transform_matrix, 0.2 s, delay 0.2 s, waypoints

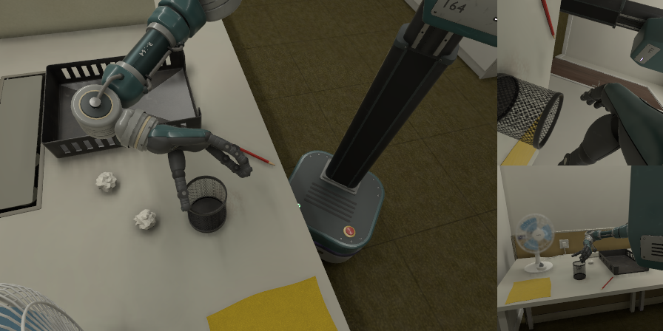R 513 -250 137, 38 82 -43, -90 43 1, 96, tips 15 -13 123, 21 105 124, 4 106 126, -13 107 122, -28 102 103. Camera 726 -104 614, -50 -20 -84, -48 88 7
matrix: -0.195 -0.903 0.383 0.513 -0.385 0.430 0.817 -0.250 -0.902 0.012 -0.432 0.137; gripper: 0.096; thumb: 0.015 -0.013 0.123; index: 0.021 0.105 0.124; middle: 0.004 0.106 0.126; ring: -0.013 0.107 0.122; little: -0.028 0.102 0.103

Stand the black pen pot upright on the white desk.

matrix: -0.188 -0.904 0.385 0.513 -0.376 0.428 0.822 -0.276 -0.907 0.010 -0.421 0.096; middle: 0.004 0.106 0.125
